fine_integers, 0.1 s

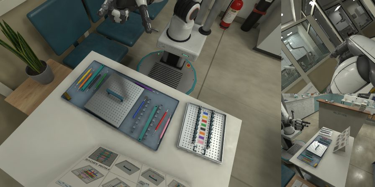R 579 -106 375, 90 42 -13, 43 -83 34, 97, tips 21 -16 175, 22 143 178, 9 62 113, -15 57 98, -30 53 98. Base. Camera 944 122 682, -43 -18 -88, -45 89 4
57866,-10633,37505,-21480,-8832,-20327,9700,2141,-1571,17521,2180,14330,17786,861,6188,11297,-1473,5680,9842,-3045,5280,9761,0,0,0

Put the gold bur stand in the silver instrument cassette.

57910,-10603,37487,-21469,-8852,-20340,9702,2120,-1548,17527,2170,14631,17690,851,6136,10605,-1377,5669,9472,-3005,5518,8709,0,0,0
